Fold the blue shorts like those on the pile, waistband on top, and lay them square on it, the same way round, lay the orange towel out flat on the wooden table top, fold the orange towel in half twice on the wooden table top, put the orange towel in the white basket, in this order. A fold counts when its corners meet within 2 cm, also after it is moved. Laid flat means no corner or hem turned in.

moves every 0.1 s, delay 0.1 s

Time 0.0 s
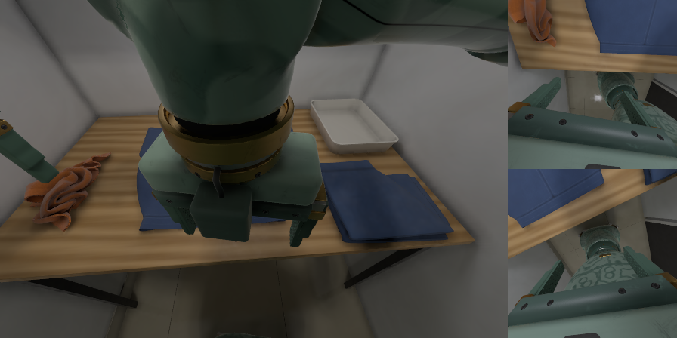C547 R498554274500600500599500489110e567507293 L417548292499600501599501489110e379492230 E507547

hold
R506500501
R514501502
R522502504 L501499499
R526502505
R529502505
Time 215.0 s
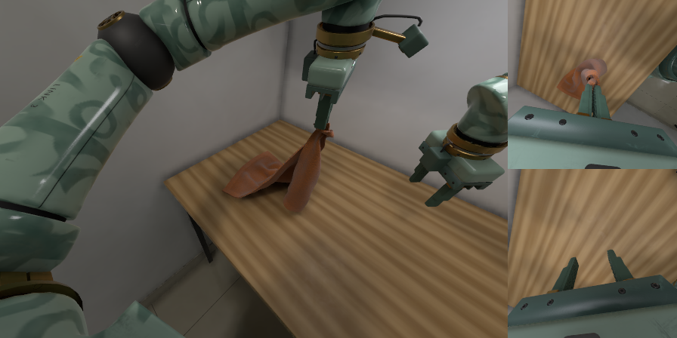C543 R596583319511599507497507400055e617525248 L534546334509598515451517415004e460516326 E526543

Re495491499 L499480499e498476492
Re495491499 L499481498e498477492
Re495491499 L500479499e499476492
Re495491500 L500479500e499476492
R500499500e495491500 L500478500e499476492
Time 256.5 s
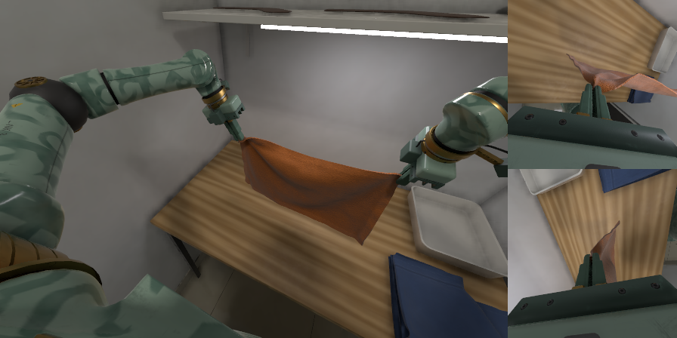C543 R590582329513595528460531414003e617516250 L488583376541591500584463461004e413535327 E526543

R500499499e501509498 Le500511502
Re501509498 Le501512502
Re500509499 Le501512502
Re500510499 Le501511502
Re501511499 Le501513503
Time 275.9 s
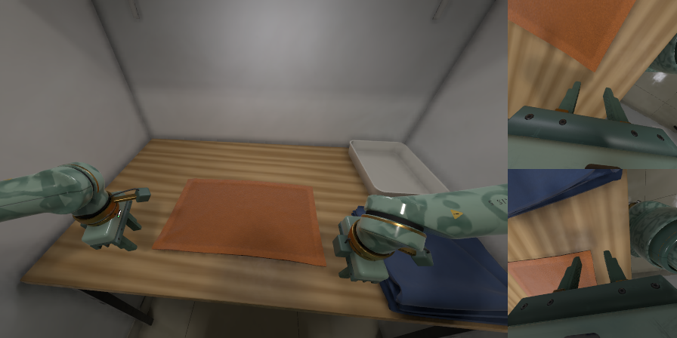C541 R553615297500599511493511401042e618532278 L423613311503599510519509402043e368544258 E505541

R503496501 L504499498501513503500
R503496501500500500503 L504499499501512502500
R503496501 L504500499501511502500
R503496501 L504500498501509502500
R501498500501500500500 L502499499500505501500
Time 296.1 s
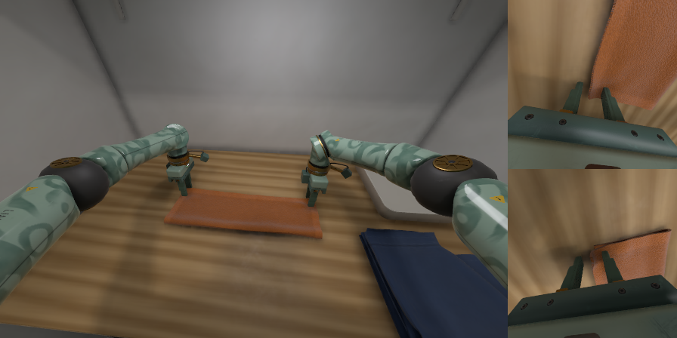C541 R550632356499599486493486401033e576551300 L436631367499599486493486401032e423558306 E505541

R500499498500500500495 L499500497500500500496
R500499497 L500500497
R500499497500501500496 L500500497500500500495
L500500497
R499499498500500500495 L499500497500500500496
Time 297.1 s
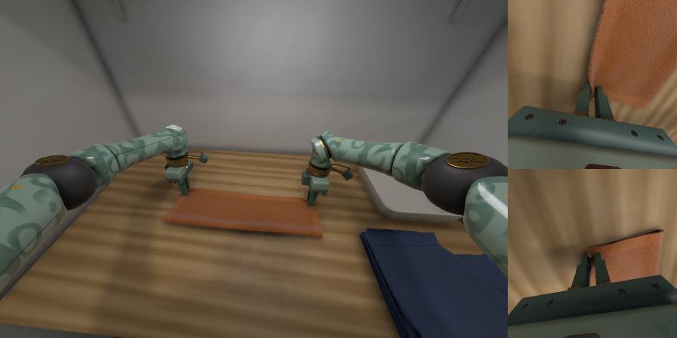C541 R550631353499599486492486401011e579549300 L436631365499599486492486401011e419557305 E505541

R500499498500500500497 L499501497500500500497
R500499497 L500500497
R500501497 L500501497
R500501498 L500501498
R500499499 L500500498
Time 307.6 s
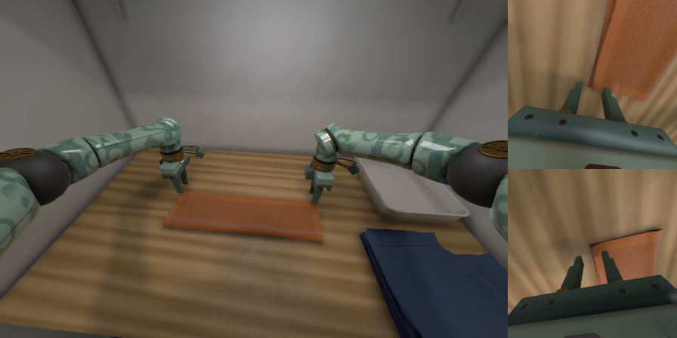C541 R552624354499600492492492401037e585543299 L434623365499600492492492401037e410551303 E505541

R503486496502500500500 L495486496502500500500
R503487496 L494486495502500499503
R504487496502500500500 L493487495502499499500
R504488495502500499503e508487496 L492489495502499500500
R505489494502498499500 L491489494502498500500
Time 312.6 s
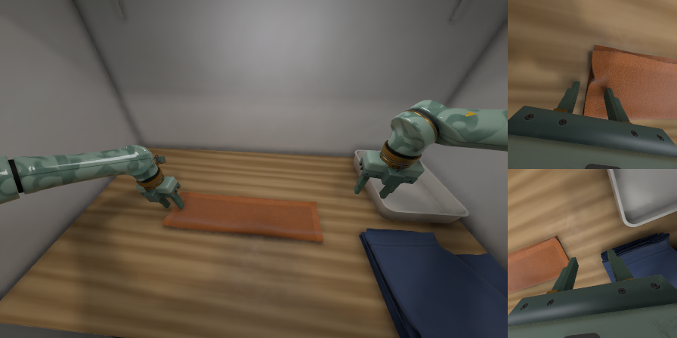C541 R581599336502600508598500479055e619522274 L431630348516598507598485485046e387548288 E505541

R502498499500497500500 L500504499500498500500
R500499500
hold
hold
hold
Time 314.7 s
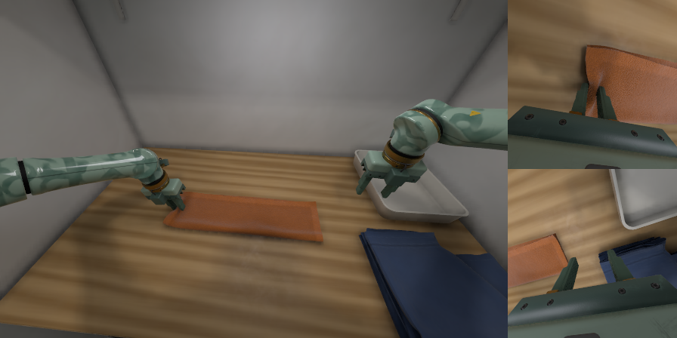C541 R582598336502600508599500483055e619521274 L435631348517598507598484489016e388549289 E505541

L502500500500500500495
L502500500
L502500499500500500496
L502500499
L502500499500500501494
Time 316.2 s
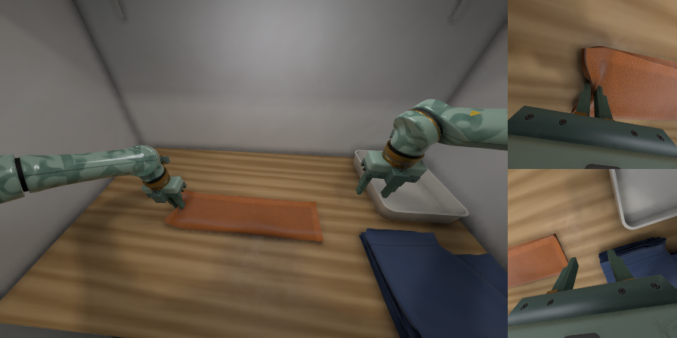C541 R582598336502600508599500483055e619521274 L437628347516598507598484489009e388547289 E505541

L503482499
L504481499
L505480499
L506479498
L507478499
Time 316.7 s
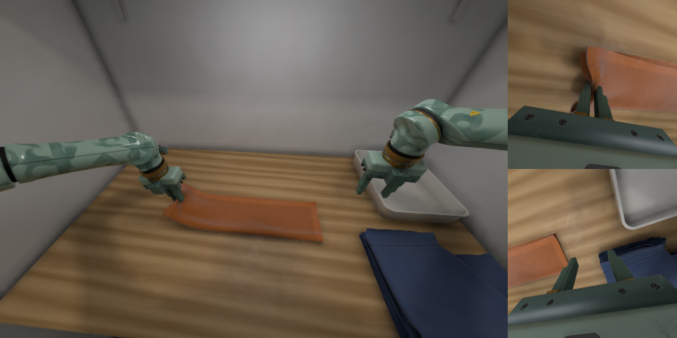C541 R582598336502600508599500483055e619521274 L439617347517598507598484489009e387543288 E505541

L508478499499499501500e503487503
L511477498e505485504
L513476498500500501500e506484504
L516477497500500502500e507487505
Re499498500 L518478496e509487506
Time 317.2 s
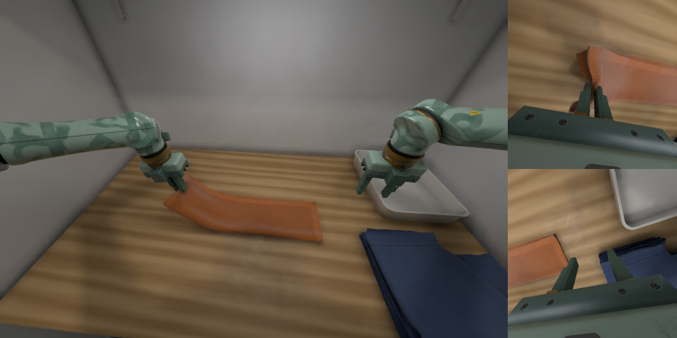C541 R582598336502600508599500483055e619521273 L444606347516599507598485490009e389536289 E505541

L519479497500499501500e510486506
L520480497e511489507
L520483496500500502500e512491508
L521484498500500502500e514488508
L521485498500499502500
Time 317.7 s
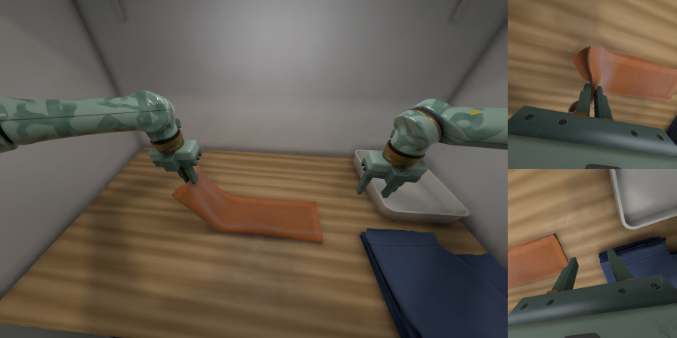C541 R582598336502600508599500483055e619520273 L456594345512599507599488490009e395529293 E505541

L521486497500499502500
L520488496501500502500
L521489497501500502500
L521490497500500502500
L521491497500500502500
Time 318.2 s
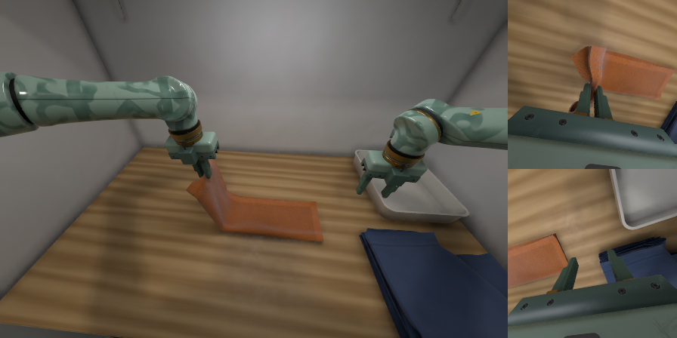C541 R582598336502600508599500483055e619521274 L467588344509599508599492491009e403523297 E505541

L520493497500500502500
L519494498500499502500
L517494498501499502500
L515495497
L513497498500500501500
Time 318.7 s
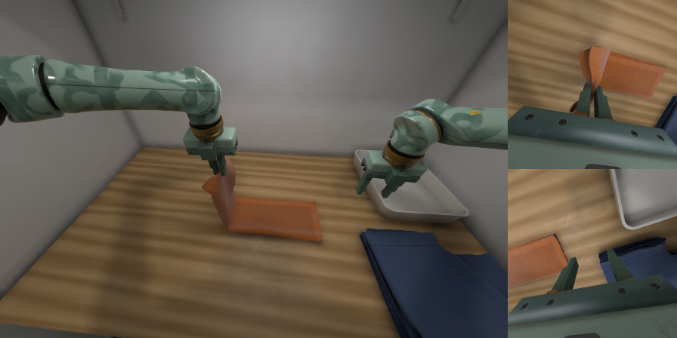C541 R582598336502600508599500483055e619521274 L477584343505600508600495492008e413519301 E505541

L512498498500500501500
L507498499
hold
hold
hold
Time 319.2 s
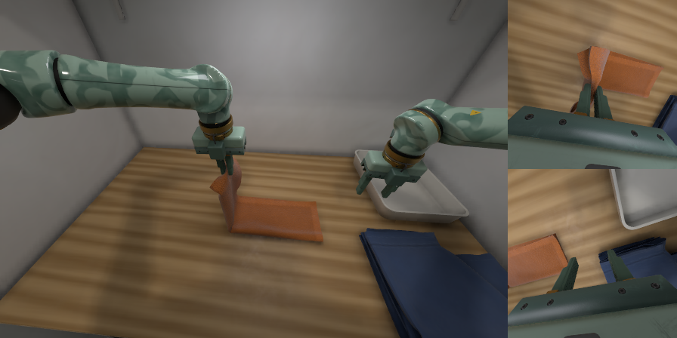C541 R582598336502600508599500483055e619521274 L482583343504600509600496492008e418518302 E505541

hold
hold
hold
hold
hold
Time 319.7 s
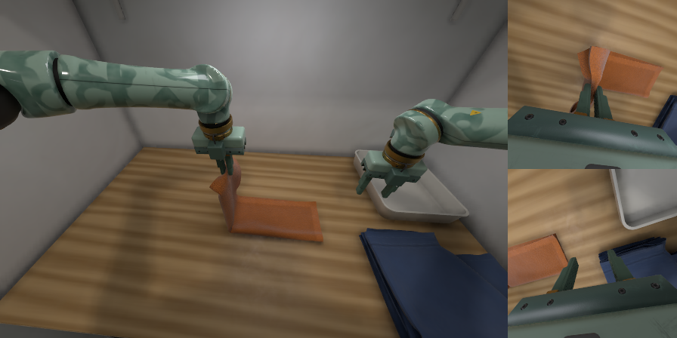C541 R582598336502600508599500483055e619521274 L482583343505600509600496492008e418518302 E505541

hold
B500493500
B500480500
L502499499500500501500 B500467500
B499460499
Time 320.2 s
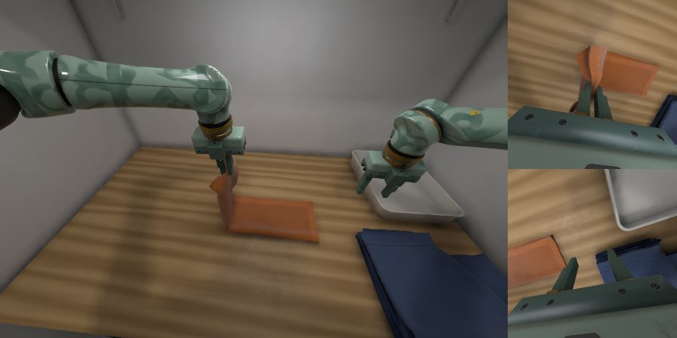C541 R582598336502600508599499483055e618521274 L482583343505600509600496492008e417518302 E505541

B499460499
B500469500
B500484500
hold
hold
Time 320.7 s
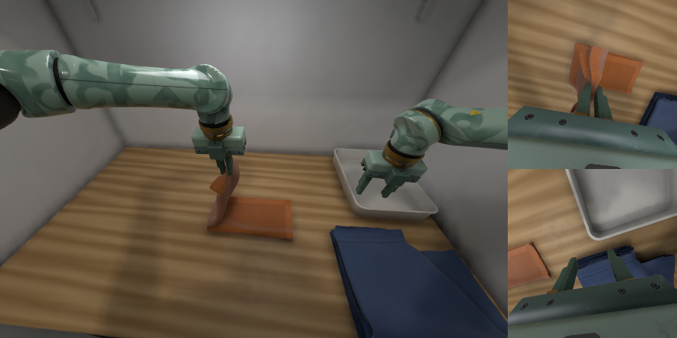C541 R581598336501600508599500483055e618521274 L482583343504600509600497492008e417518302 E504541

hold
hold
hold
hold
hold
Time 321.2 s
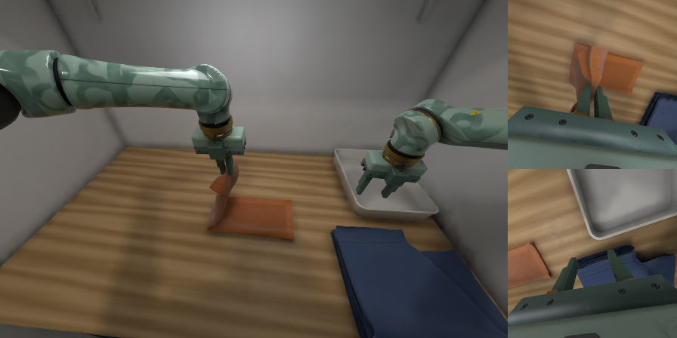C541 R582598336502600508599500483055e619521274 L482583343504600508600497492008e418518302 E505541

hold
hold
hold
hold
hold
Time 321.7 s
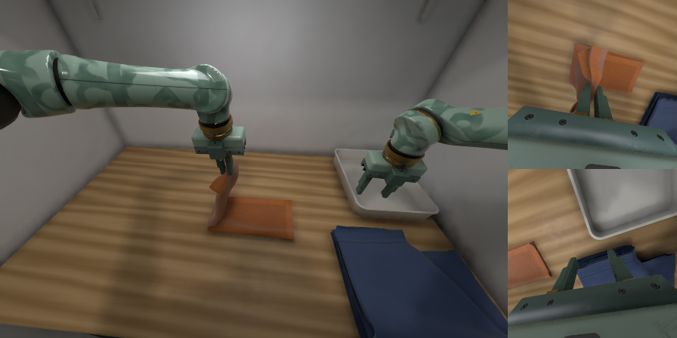C541 R582598336502600508599500483055e619521274 L482583343504600508600496492008e418518302 E505541

hold
hold
hold
hold
L504502499500500501500
L508504498500500503500
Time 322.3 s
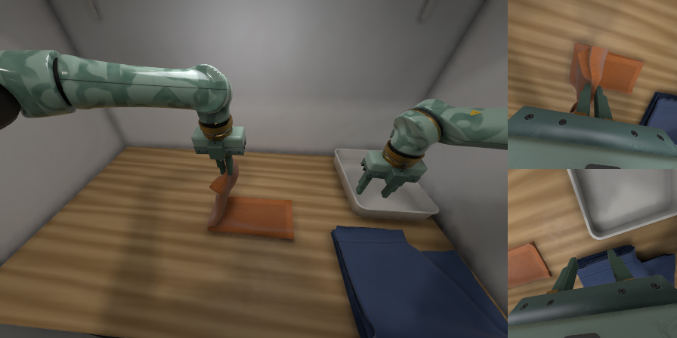C541 R582598336502600508599500483055e619521274 L482583343504600508600496492008e418518302 E505541

L511506498501500504500
L513507497501500504500
L514508497501500504500
L515509497501500504500
L517511497500500505500
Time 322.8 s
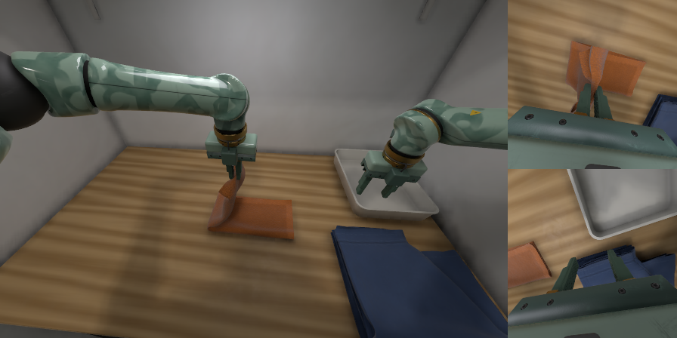C541 R582598336502600508599500483055e619521274 L487587342499600509600502492008e426518305 E505541

L518512497500500505500
L518513497501500506500
L518514497501500506500
L519514497501500506500
L519515497501500506500
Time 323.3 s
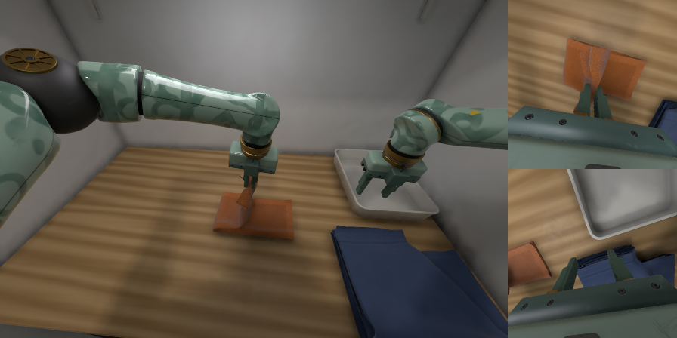C541 R582598336502600508599500483055e619521274 L497593341489599509599512492008e441520307 E505541

L519516497501500505500
L519517497501500504500
L518517497501500504500
L518518498501500504500
L517518498501500504500
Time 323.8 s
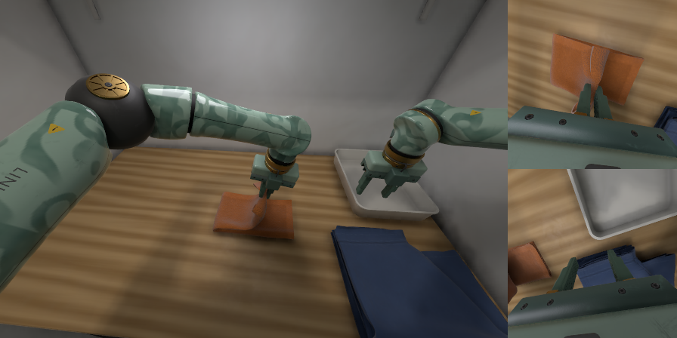C541 R582598336502600508599500483055e619521274 L508603340479597510597522493008e457527307 E505541

L516518498501500504500
L515517498501500504500
L514517498501500503500
L512517498e514524496
L510516499501500501500
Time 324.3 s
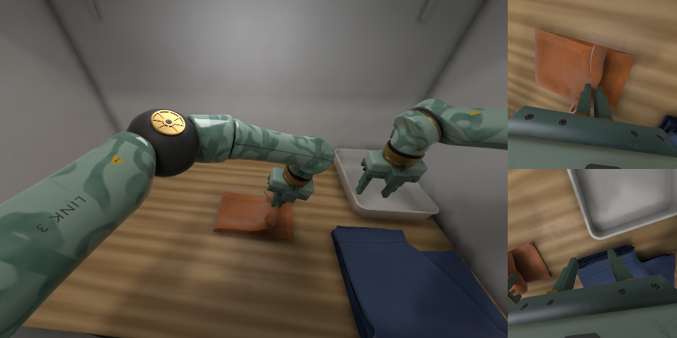C541 R582598336502600508599500483055e619521274 L516613339472595511595529493008e471537304 E505541

L509515499
L509513498e510519495
L507511499
L505509499
L503504499500501501500
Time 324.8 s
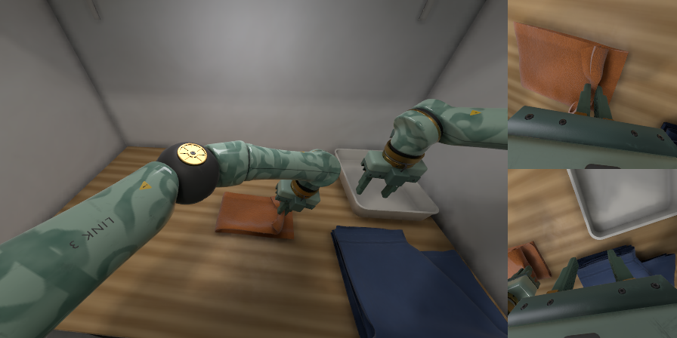C541 R582598336502600508599500483055e619521274 L522622339470595511595530494008e477547301 E505541

L501501499
hold
hold
L501501500
L502502499
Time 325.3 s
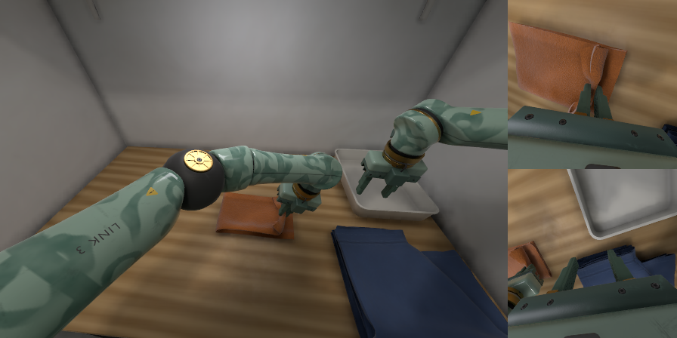C541 R582598336502600508599500483055e619521274 L523623339470595511595531493008e478549300 E505541

L503504499
L503505499
L503506499
L503505499
L503504499
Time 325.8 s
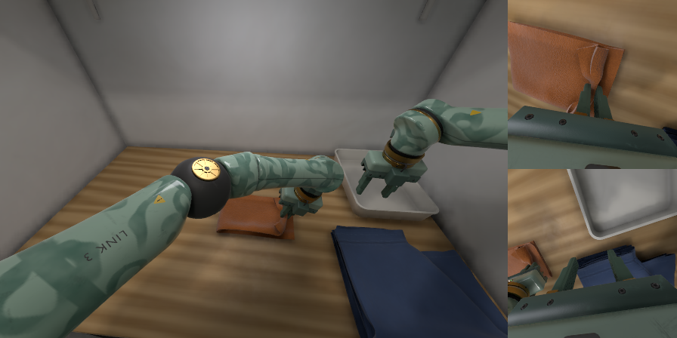C541 R582598336502600508599500483055e619521274 L524626338470595511595531493008e481551299 E505541

L502504499
L501503499
hold
hold
L501500500500500499510
L502500499500500497507
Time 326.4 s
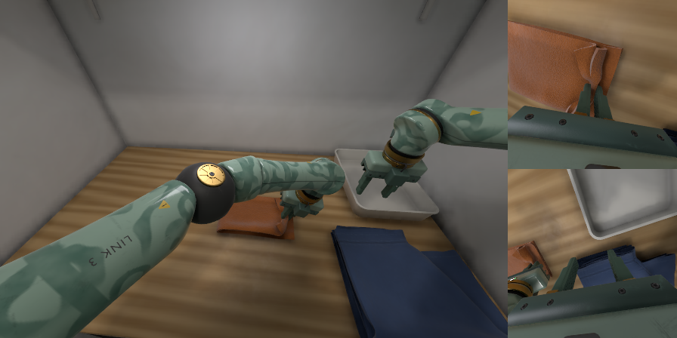C541 R582598336502600508599500483055e619521274 L525627338469595511595531493008e482553297 E505541

L502499499500500496511
L502498500500499495500
L504499499499500495514
L504499499499500495500
L505498499500500495509
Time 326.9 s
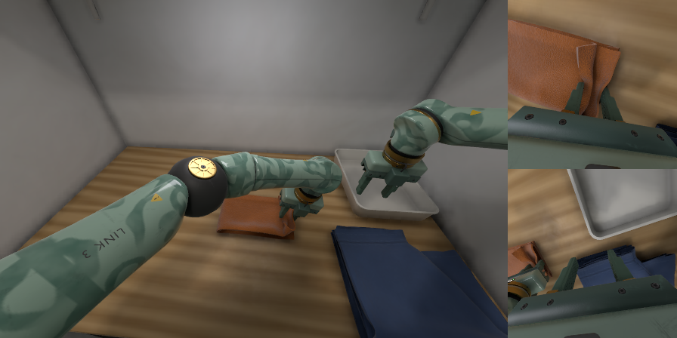C541 R582598336502600508599500483055e619521274 L527627338476597511597525493032e479552299 E505541

L505497499500500495500
L505497499499500496509
L506496500499500497500
L507495499500500497505
L506492499500500497500
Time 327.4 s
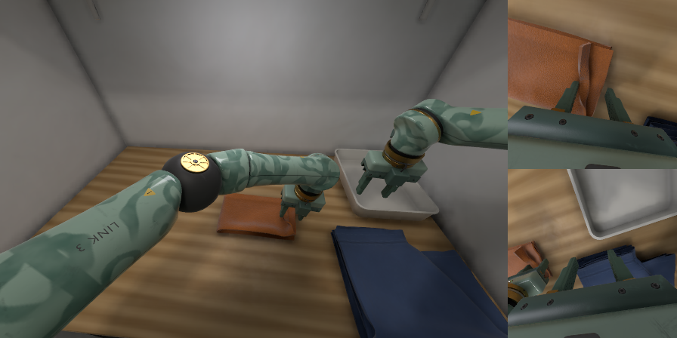C541 R582598336502600508599500483055e619521274 L529626338484598510598517493050e477551301 E505541

L505489499
L503486499500500499500
L502483499
L500482499
L499483499
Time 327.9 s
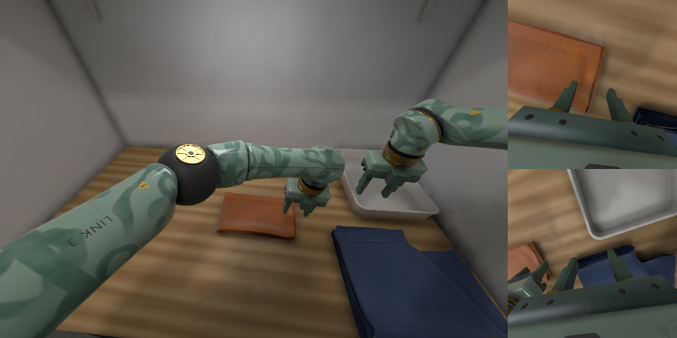C541 R582598336502600508599500483055e619521274 L532620338487599510599514493055e476547302 E505541

L499486500
L499489500
L499493500
hold
hold
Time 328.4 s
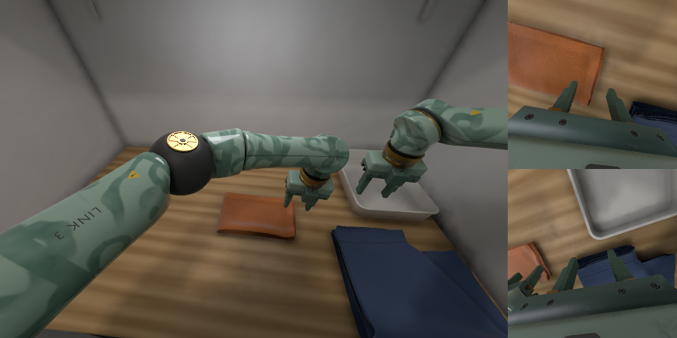C541 R582598336502600508599500483055e619521274 L532613338487599510599514493055e475543302 E505541

L500500499
L500500500500500500492
L499500504500500499500
L498501508500500498488
L497501511500500497500
L498502513500500497487
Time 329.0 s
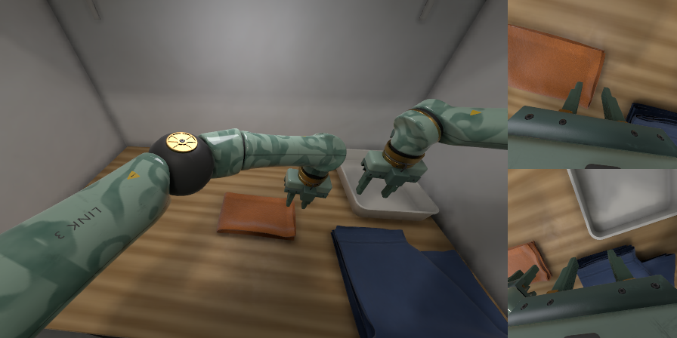C541 R582598336502600508599500483055e619521274 L531613339488599510599513493036e474544303 E505541

L498503513500500497500
L498504512500500497488
L497505512500500497500
L498506511500500497500
L498508510500500497500
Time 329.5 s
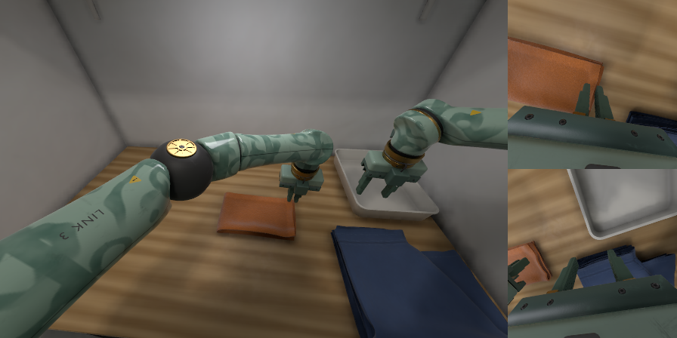C541 R582598336502600508599500483055e619521274 L530615347494599509599507493011e474547303 E505541

L498509508500500497496
L499510507500500497500
L499511506500500497495
L500511505
L500510503500500498500
